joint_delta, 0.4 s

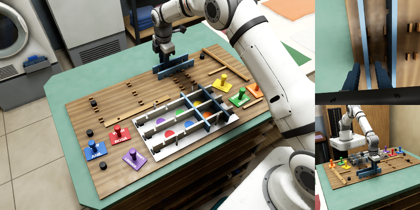R joints 12 58 67 0 55 90, 731 -148 48, 1 0 -100, -98 21 -1, 28. Torso joints 564. Base. Camera 119 373 719, 51 -39 -77, -65 -76 -5

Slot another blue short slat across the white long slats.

R501508500500492499472 B500500500
